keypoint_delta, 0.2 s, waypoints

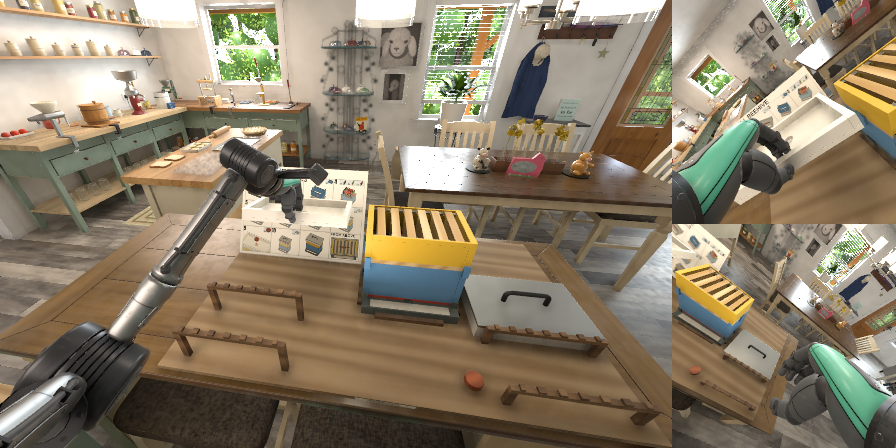R 458 152 204, 0 100 0, 17 0 99, 34, tips 15 22 124, 21 72 125, 4 72 125, -13 72 122, -27 74 109. L -97 306 524, 2 98 20, -14 20 -97, 7, tips 15 -36 123, 23 -59 126, 6 -58 126, -10 -43 56, -22 -42 51. Base. Head 9 32. Camera 1502, 0 53 85, 100 0 0

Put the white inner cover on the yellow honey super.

R500500499500499505499499496t500500500m500500500r500499500l500500500 L563428490503498513501499499t502482493i498513495m500513493r500500500l500500500 B500500500
